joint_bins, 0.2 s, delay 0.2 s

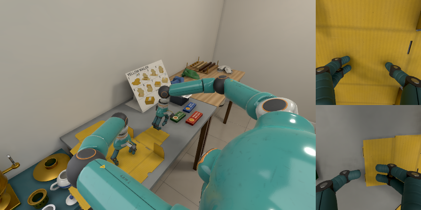R joints 82 62 -72 81 92 -74 -55, 551 -268 33, -1 11 -99, -1 99 11, 30, tips 0 -24 130, 12 22 130, -12 22 130. L joints 97 27 -86 64 90 -74 -32, 555 18 19, 1 -1 -100, 0 100 -1, 80, tips 0 48 145, 12 -50 146, -12 -48 146. Torso joints 447. Base. Camera 91 332 679, 53 -65 -54, -77 -64 2

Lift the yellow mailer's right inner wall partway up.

128 128 128 128 128 128 128 61 128 128 128 128 128 128 128 128 128 128 128 128 128 128 128 128 157 128 128 128 128 128 128 128 128 128 128 128 128 128
